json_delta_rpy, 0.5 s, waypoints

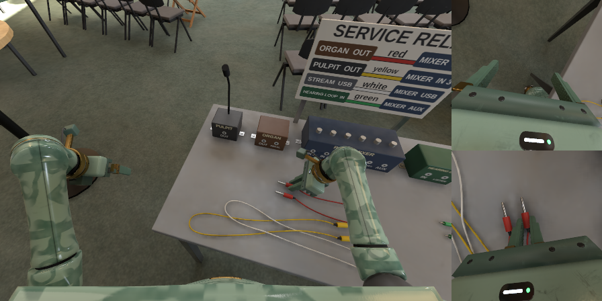R 431 -235 18, 15 38 -91, 93 -36 0, 14. L 417 354 133, 42 0 -91, -1 -100 -1, 110. Base. Head 0 52. Camera 119 0 618, 61 0 -79, 0 -100 0

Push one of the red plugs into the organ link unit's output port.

{"right": {"position": {"x": 15.4, "y": 26.9, "z": 59.8}, "rotation": {"roll": -0.2, "pitch": -0.3, "yaw": -17.4}, "grip": 0.00}, "left": {"position": {"x": -0.1, "y": 0.0, "z": 0.1}}, "base": {"forward": 0.3, "left": -0.1, "turn_left": 0.0}}
